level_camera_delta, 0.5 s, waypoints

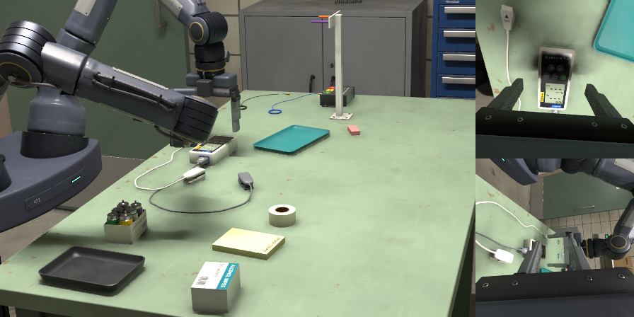R -150 439 1553, -25 23 94, 4 -97 25, 42. L -81 523 1768, 0 100 0, 91 0 -42, 100. Camera 1417, -2 33 95, 100 5 0

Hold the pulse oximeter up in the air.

R500500500500500500500 L499528501500499500481
